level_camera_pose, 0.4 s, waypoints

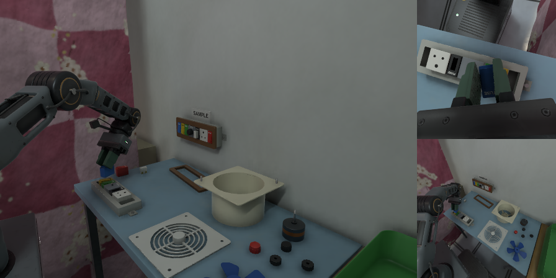R -351 333 888, -30 73 -61, -90 0 44, 20. Base. Camera 1242, 0 27 96, 100 1 0
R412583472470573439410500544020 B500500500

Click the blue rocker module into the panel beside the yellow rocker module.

R406584478453573451428500570000
